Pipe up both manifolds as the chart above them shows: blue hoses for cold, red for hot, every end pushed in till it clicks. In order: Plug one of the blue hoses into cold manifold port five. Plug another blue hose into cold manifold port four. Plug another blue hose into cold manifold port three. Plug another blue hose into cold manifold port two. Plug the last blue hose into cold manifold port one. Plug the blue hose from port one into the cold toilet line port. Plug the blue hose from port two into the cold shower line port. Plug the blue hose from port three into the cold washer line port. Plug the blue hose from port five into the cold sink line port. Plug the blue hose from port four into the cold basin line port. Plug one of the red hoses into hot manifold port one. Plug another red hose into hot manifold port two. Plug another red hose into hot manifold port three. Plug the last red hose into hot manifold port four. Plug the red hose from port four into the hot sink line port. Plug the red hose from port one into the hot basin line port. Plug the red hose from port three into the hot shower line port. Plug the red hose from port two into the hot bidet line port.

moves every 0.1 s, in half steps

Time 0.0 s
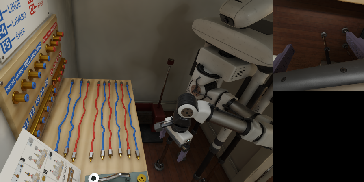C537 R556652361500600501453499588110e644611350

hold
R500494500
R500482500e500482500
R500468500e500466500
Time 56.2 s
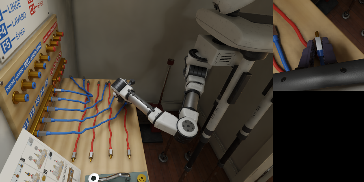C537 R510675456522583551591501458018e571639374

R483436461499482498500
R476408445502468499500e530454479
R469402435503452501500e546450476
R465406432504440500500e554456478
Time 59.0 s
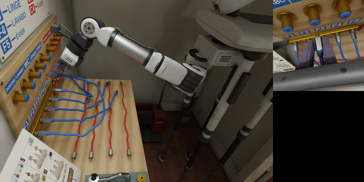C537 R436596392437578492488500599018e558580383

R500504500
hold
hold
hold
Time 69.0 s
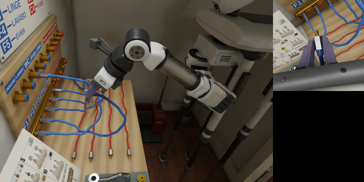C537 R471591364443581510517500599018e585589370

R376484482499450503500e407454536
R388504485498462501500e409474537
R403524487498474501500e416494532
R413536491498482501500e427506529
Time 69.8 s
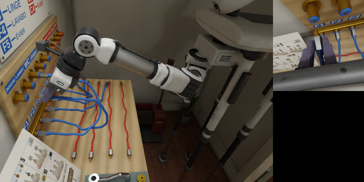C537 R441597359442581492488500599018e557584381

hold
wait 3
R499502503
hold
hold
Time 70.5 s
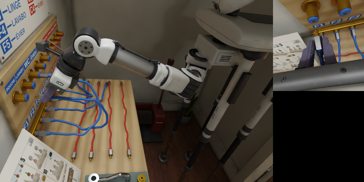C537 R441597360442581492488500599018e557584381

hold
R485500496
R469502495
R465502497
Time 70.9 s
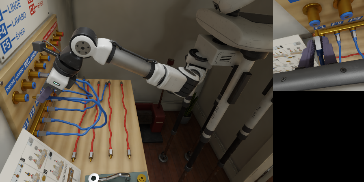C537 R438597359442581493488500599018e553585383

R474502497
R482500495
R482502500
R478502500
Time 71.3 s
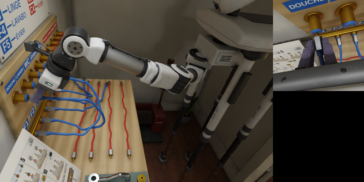C537 R434598359442581493488500599018e548585387

R477504498
R477504498
R474504497
R479504499
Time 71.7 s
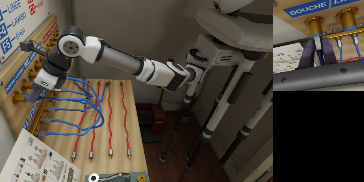C537 R432598358443582493488500599018e544584389

hold
hold
R493502499
R503500501
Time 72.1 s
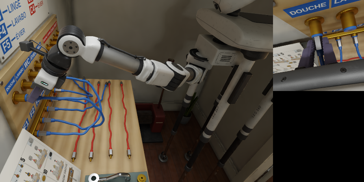C537 R432598358443582493488500599018e545584389

R505500502
hold
hold
R501498502500500500500
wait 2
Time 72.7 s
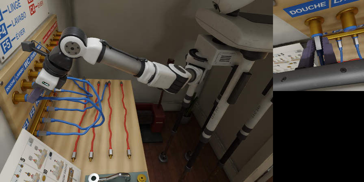C537 R432598358441581492488501599018e547585387

hold
R500500500
hold
hold
hold
R500500500500500500511
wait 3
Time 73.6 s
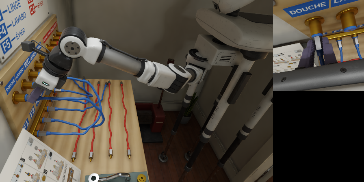C537 R432598358441581492488501599024e546585387

hold
hold
hold
R510488502
R523472507
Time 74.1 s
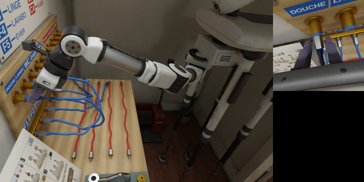C537 R433596359441581492488501599029e547585387

R541464525502508499500
R556468551502520499500
R568482580500532500500e576502454
R572494603500542500500e574514455
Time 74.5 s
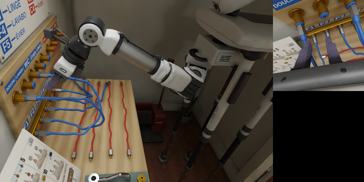C537 R445591371441581501503501600029e558583381

R574502615502546499500e564522462
R571508619502550499500e554528469
R567518621502550499500e539534475
R562528623502552499500e524540480
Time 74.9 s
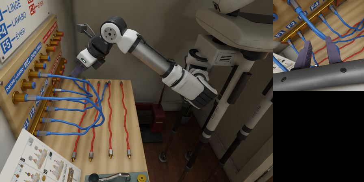C537 R459593395444580521537501593029e570589374

R553542623501554497500e506548486
R544554623501554497500e496546491
R534562621501554497500
R529570619501554497500
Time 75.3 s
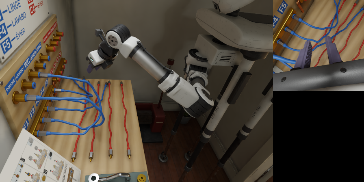C537 R468604420457581540568501573029e570598372

R525576619501552497500e463554507
R523578616499552498500e459550511
R522576614499552498500e451548517
R522574614499552498500
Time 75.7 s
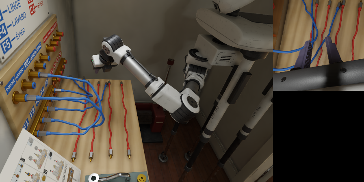C537 R473620444475582552590500543029e561608374

R522578614499552498500
R519578613499552498500e436542538
R514582611497554499500e434540543
R508586607498556501500e430538552
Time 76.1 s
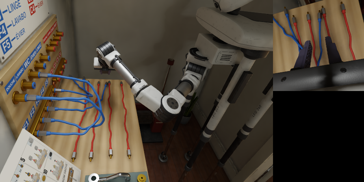C537 R476634465494582556599500511029e548617381

R501594604500558500500e424544563
R494592598500558500500
R496594589497550499500
R499592572498538501500e452538561
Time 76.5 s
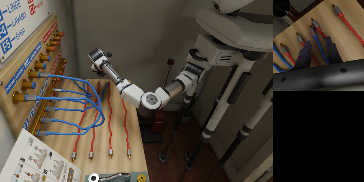C537 R475656487518583553595499468029e532627396

R501578548500524500500e474532539
R502556528
R502530513
R503512505499500503500
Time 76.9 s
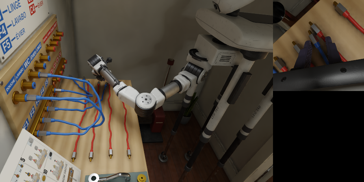C537 R476666493522583552592500461029e528632401

hold
R499500498500500500500
R499500498
hold
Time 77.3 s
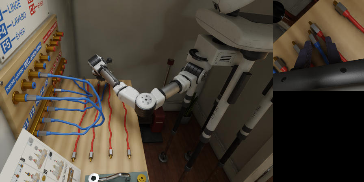C537 R476666492522583552592500461029e529632401

hold
hold
R502498499
hold
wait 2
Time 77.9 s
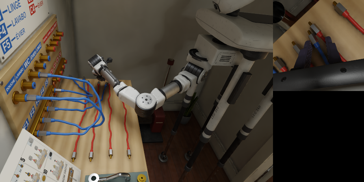C537 R476666492522583552592500461029e529632401

R496506502500490500500
R492512506502480499500
R486520509502468499500
R484526512504460500500e520516481
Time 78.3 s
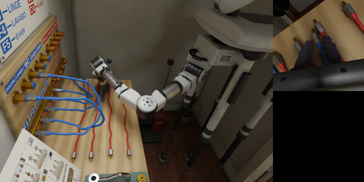C537 R474668493516582555596500473029e530634400

R485532516504462500500
R489536519503470501500
R494536519501482502500
R499532516500492500471
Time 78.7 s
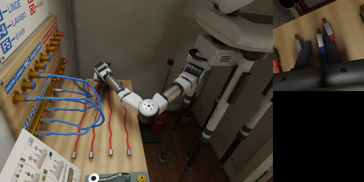C537 R472675497503581558600500495029e533638398

R501518511
hold
hold
hold
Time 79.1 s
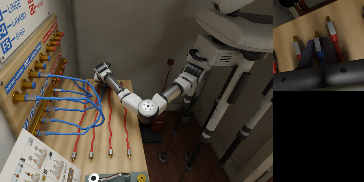C537 R472677498503581558600500496018e533640399

hold
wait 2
R499482489
R500460473500498500500
R505436446501490502500e527470460
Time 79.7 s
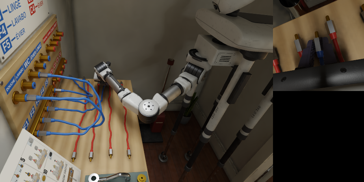C537 R472674496502581558600500496018e534638397

R513422422500480500500e545464442
R521420401500468500500e569464427
R528424389502460499500e587468422
R531424385502456499500e594468428
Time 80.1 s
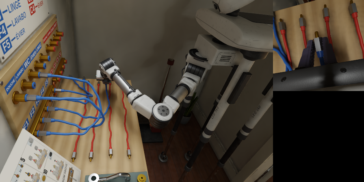C537 R475660480492581558599501513018e547631383

R529420386499454498500e594464437
R525414390499454498500e589456446
R520406395500454500500e583446455
R515398402500454500500
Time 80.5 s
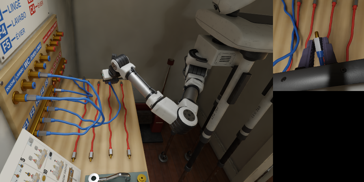C537 R482640454472581551587500548018e566622372

R509390409499454498500
R506386417499454498500
R501384420500452500500e542420491
R488382424500450500500e532410498
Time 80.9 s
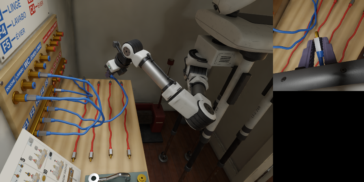C537 R483617436457582538566500575018e577608369

R470384433500446500500e512400510
R437400453500440500500e481396525
R406416472500436500500e451392541
R381438489498438501500e423402557
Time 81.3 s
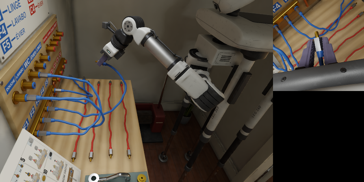C537 R474598426447582521536499593018e574587373

R371458500498444501500e395442564
R377484504499454503500e392476561
R391506500499464503500e398512552
R404524495498476501500
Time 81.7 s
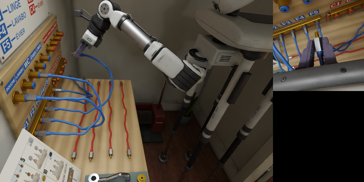C537 R447591425443582499497499600018e553580385

R413536495500484500500
R433536495498492501500
R454530496498496501500
R477518498
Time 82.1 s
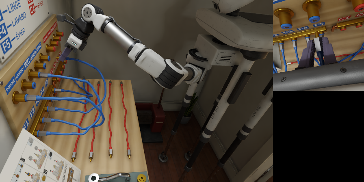C537 R433597424443582494489499599018e542583392

hold
hold
R500502500500500500500
R500502500
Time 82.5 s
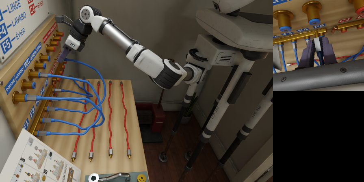C537 R432598424443582494488500599018e541584392

R498500501
R488500499
R477500498
R474500497
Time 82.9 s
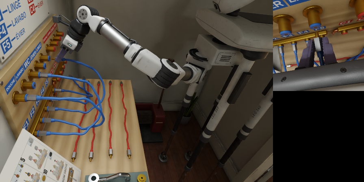C537 R429598423443582494488499599018e540584393

R479500497
R481500498
R481500498
R479504497e491494513
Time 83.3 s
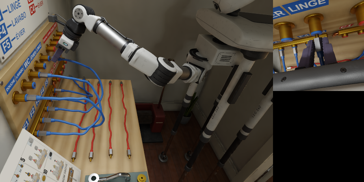C537 R425598423444582494488499599018e537584396

R479504497e492496511
R479504497
R476506496
hold
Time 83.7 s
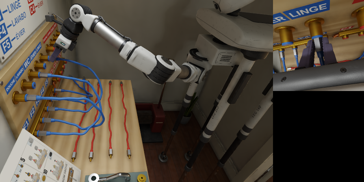C537 R424598423445583494488500599018e535583398

hold
R495504498
R503502501
R504500500
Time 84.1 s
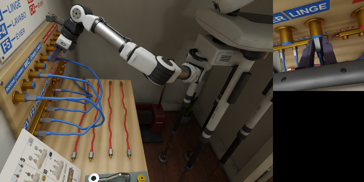C537 R424598423443582494488500599018e536584397

R504500500
hold
hold
R500498500500500500500
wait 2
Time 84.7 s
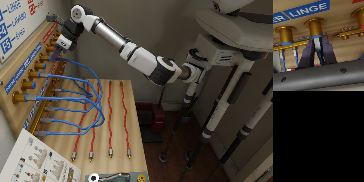C537 R424598423443582494488500599018e536584397

hold
R502500499500500500511
hold
hold
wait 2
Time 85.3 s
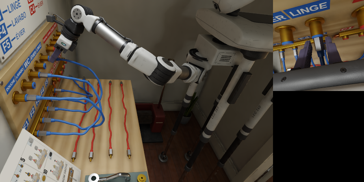C537 R424598423443582494488500599029e536584397

hold
R505494502
R517478503
R532468516500504500500
R543470548500510500500
